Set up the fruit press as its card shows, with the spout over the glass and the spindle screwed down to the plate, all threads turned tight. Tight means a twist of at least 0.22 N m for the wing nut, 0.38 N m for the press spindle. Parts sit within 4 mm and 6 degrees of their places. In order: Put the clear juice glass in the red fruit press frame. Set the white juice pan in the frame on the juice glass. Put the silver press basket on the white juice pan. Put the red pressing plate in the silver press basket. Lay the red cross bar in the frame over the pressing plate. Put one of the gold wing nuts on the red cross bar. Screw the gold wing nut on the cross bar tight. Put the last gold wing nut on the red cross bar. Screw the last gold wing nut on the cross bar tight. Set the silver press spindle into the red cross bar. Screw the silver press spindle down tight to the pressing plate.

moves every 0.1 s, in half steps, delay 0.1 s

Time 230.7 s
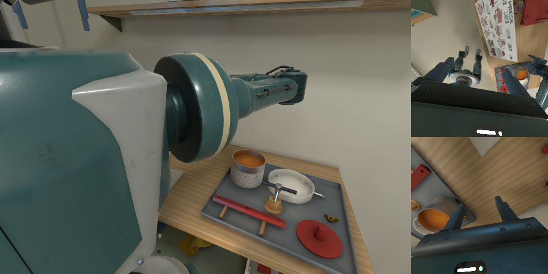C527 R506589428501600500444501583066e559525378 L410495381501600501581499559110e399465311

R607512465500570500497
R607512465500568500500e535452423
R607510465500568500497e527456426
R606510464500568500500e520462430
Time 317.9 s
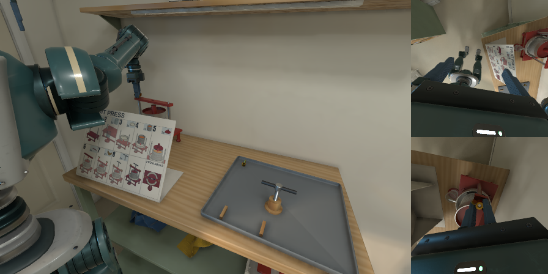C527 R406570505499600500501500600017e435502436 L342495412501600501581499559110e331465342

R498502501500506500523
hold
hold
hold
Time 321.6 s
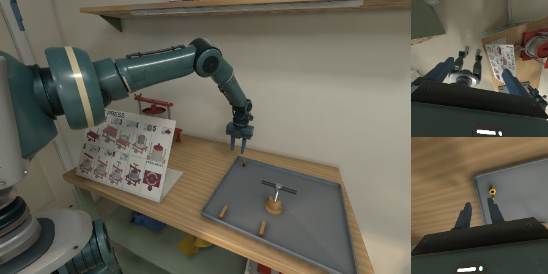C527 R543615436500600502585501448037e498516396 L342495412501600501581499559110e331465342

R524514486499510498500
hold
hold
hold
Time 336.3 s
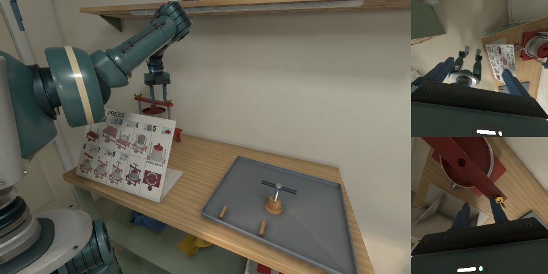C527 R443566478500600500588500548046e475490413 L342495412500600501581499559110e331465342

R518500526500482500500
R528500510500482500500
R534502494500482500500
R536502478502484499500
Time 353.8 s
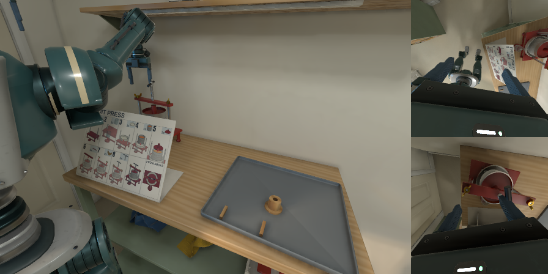C527 R417552500499600500600501498085e448491429 L342495412501600501581499559110e331465342

R546502440502480499500
R514502428500480500500
R482502428497480499500
R453502445499480498500
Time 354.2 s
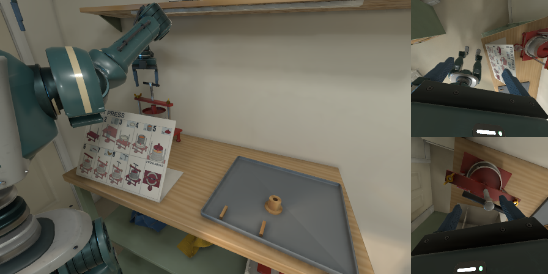C527 R424552488499600501599501513086e461487421 L343495412500600501581499559110e331465342

R438502472499482498500
R436502505498482501500
R448502533498480501500
R477502552500480500500
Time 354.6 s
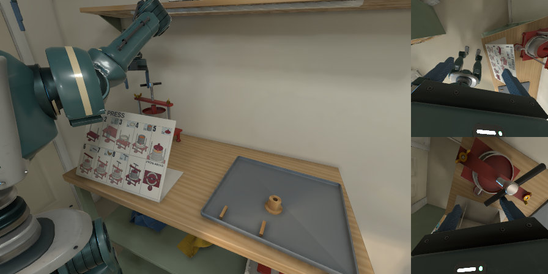C527 R413552484500600500596500526086e454486424 L342495412500600501581499559110e331465342

R506502559501480502500
R539502546501480502500
R561502526501478502500
R570502496500480500500
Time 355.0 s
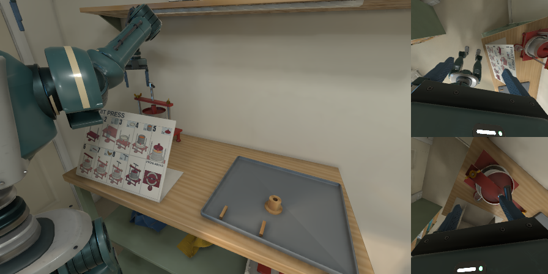C527 R415553494499600500592501540085e452490427 L342495412501600501581499559110e331465342

R569502470502480499500e575510471
R547504441500480500500
R520504426499480498500
R484502431499482498500
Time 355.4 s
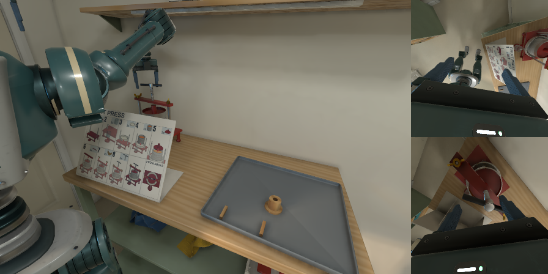C527 R427553486499600501584501554086e467491420 L342495412501600501581499559110e331465342

R458500446499482498500
R441500475498480501500
R437500504498480501500
R453502534500480500500
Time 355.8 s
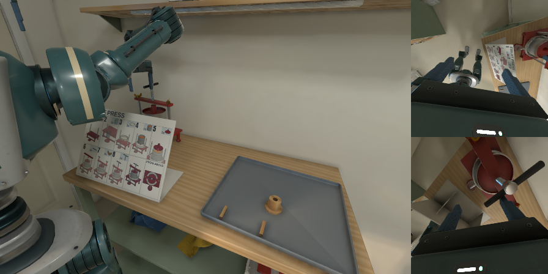C527 R419553478499600500576500565086e465489420 L343495412500600501581499559110e331465342

R477502555500480500500
R509502559501480502500
R538502552501480502500
R562502528501480502500
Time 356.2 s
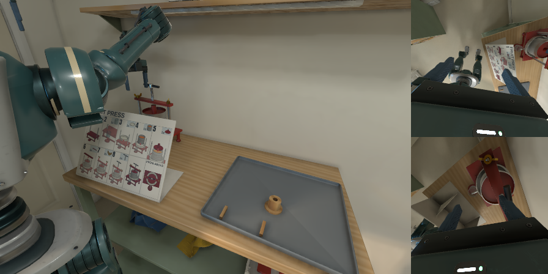C527 R416554487499600500566501575085e458491425 L342495412501600501581499559110e331465342

R571502508500480500500
R552504498502488499500
hold
hold
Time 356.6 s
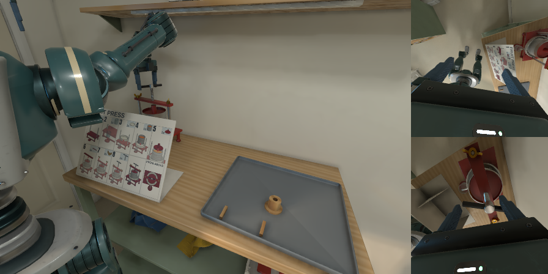C527 R427554490499600501557500582086e464494423 L342495412501600501581499559110e331465342

R502500499499500498500
hold
hold
R520500472500494500500
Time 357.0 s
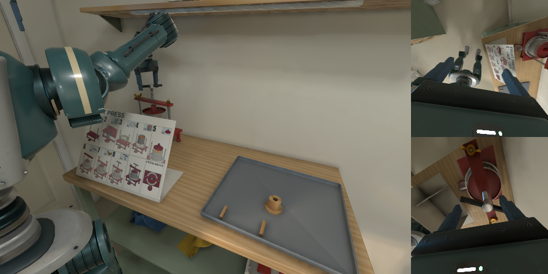C527 R427554489499600500557500582086e464494423 L342495412501600501581499559110e331465342

R532500444500486500500
R518500430500482500500e567524464
R488500433500480500500
R460502452497480499500
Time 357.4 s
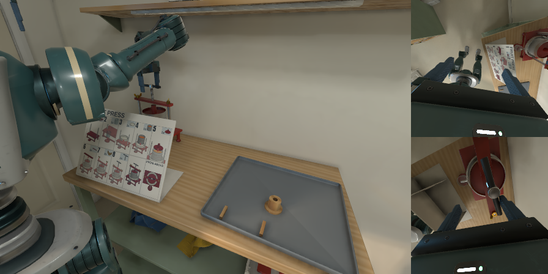C527 R431554479500600501548499588087e476497417 L343495412500600501581499559110e331465342

R443500473497480499500
R442500508498480501500
R454502536500480500500
R478502556501478502500
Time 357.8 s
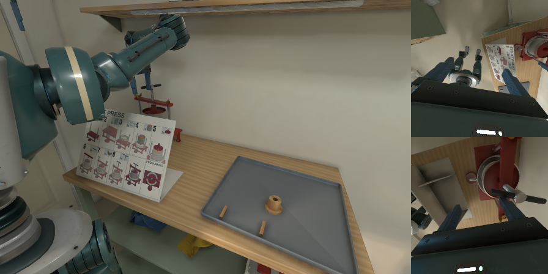C527 R421555476500600500535500594086e469493420 L342495412500600501581499559110e331465342

R507502563501478502500
R540502552501480502500
R564502537501480502500
R577502506500480500500
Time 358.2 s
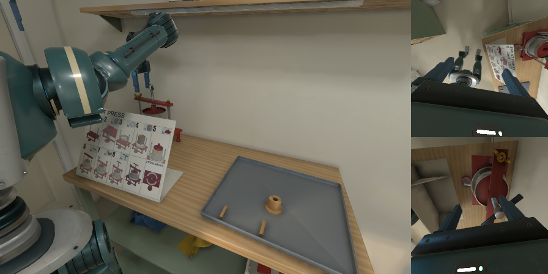C527 R424555487499600500520500598085e466495423 L342495412501600501581499559110e331465342

R574502477502482499500
R553504450501482497500
R524504435499482498500e564546466
R490502439499480498500
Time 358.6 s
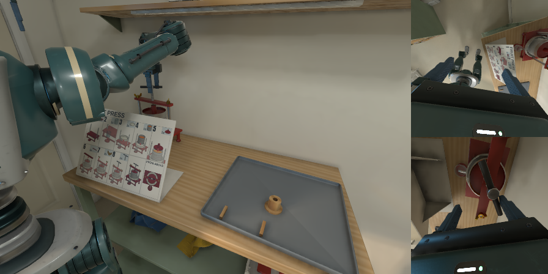C527 R437555481499600501506499600087e480503416 L342495412501600501581499559110e331465342

R465502452499480498500
R448500477497480499500
R442500508498480501500
R454502539500480500500
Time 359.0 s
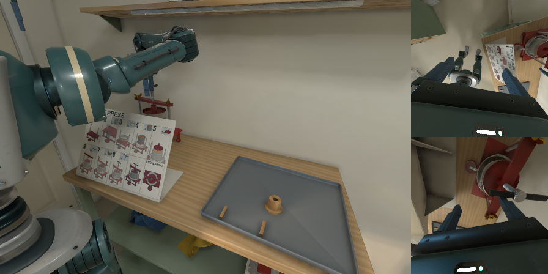C527 R430556474500600500492500600086e478501417 L343495412500600501581499559110e331465342

R475502559500480500500
R508502565501480502500
R537502562501480502500
R563502539501480502500
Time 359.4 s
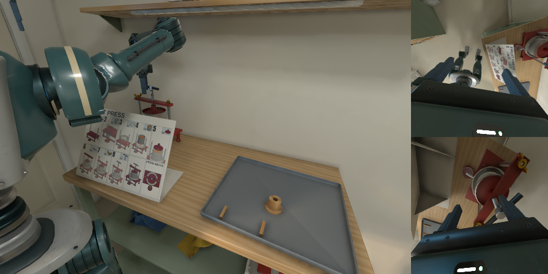C527 R427556485500600500477500597085e469498423 L342495412501600501581499559110e331465342

R569504516502482499475
R538514510502490499500
R494524516500496500460
R466530521500500500466
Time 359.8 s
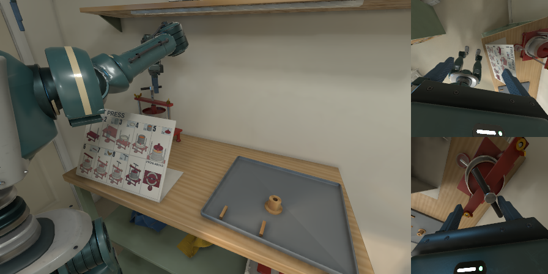C527 R436558489499600500467499594070e470500423 L343495412500600501581499559110e331465342

R461526521502500499460
R477516513500500500460
R493504505500500500460
R500500500500500500462
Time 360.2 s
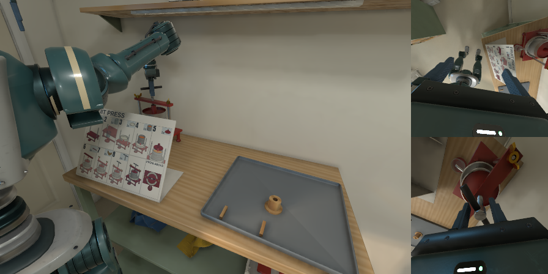C527 R430563493499600500466500594034e465500426 L342495412501600501581499559110e331465342

hold
hold
R500500500500506500500
R500500500500536500500
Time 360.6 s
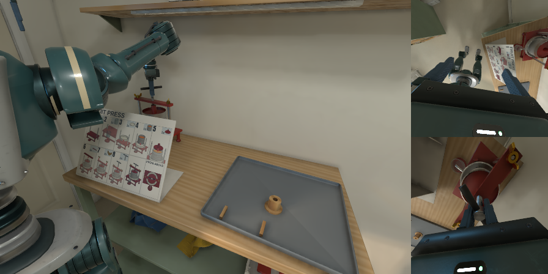C527 R430562493499600500467500594021e465499426 L342495412501600501581499559110e331465342

R500500500500566500500
R500500500500580500500
R500500500500580500500e499496498
R500500500500576500500
